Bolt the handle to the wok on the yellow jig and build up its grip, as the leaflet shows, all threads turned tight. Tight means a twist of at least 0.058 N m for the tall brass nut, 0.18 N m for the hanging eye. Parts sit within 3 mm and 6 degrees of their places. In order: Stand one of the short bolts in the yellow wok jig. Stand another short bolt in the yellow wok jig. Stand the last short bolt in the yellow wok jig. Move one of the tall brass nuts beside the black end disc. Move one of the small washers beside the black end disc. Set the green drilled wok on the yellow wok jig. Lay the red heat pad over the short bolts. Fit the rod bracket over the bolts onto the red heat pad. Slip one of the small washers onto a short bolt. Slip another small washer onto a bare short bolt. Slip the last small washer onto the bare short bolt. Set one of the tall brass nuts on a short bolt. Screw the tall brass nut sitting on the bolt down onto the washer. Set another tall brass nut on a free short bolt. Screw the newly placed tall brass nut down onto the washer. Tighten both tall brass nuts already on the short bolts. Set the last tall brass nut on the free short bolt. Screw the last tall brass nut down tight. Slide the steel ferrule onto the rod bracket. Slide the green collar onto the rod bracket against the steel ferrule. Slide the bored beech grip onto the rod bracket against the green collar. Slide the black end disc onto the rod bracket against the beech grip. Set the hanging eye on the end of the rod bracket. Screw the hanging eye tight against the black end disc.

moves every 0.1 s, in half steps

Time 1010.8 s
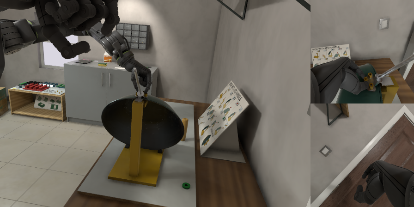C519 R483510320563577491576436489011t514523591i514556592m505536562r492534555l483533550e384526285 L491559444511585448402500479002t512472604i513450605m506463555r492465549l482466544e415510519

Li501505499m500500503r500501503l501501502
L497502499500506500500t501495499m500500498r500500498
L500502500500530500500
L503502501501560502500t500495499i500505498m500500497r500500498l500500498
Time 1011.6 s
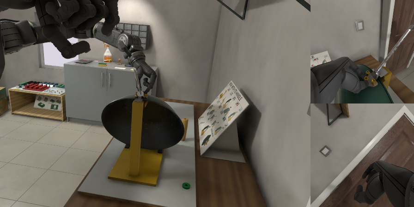C519 R483510320563577491576436489011t514523591i514556592m505536562r492534555l483533550e384526285 L492559444483586451405499531000t513470604i514452604m505463555r492466549l482466544e418514518

L500498493496566498500t500492497i501508497m500499498r500499498l500499499
Lt500491497l500499499
L495498496r500499499l500499499
L493498497500504500500
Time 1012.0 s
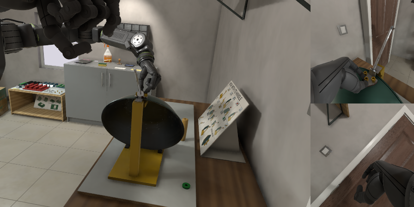C519 R484510321563577491576436489011t514523591i514556592m505536562r492534555l483533550e384526285 L492559444470585456417500556000t512469604i514453604m505462553r492465547l482465543e422518515

hold
L495498496
hold
hold
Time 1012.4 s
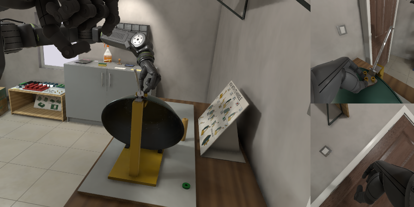C519 R483510321563577491576436489011t514523591i514556592m505536562r492534555l483533550e384526285 L492559444470585456418500557000t511469603i514453604m505462553r492464547l482465543e422518515

L496498498500498500500t501496499i500504499
L494496499500496500500t501500500i500500501
L494496499500494500500t500501500i500499500
L494496502500490500500
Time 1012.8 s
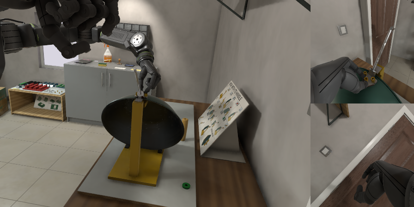C519 R483510320563577491576436489011t514523591i514556592m505536562r492534555l483533550e384526285 L492559444471585456417500556001t511470604i513451605m505462553r492464547l482465543e422518515

L494498502501468502500
L494498502501442502500
L491500501500424500500
L488498501500418500500
